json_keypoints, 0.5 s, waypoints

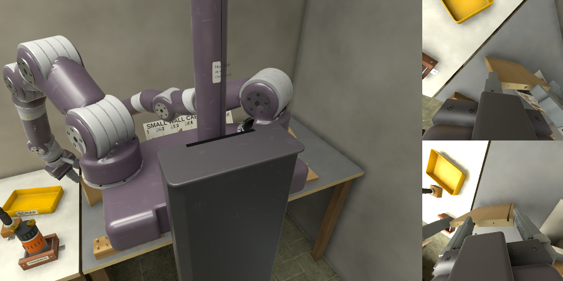R 530 238 986, 11 37 -92, 52 -81 -27, 92. L 449 366 970, 22 -17 -96, 59 -76 27, 0. Base. Camera -436 146 1659, 77 -29 -57, -37 -93 -2
{"right": {"points": [517.2, 192.9, 1096.7, 501.0, 283.1, 1001.2, 558.7, 192.5, 971.1]}, "left": {"points": [423.0, 386.8, 1085.7, 455.0, 358.3, 973.2, 443.3, 373.6, 967.8]}, "base": [0.0, 0.0, 0.000]}

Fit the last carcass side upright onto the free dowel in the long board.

{"right": {"points": [514.0, 194.3, 1092.5, 496.1, 286.2, 999.4, 552.4, 197.4, 966.1]}, "left": {"points": [432.2, 383.7, 1075.8, 466.0, 354.2, 964.1, 454.2, 369.4, 958.3]}, "base": [-0.1, 0.2, 0.000]}
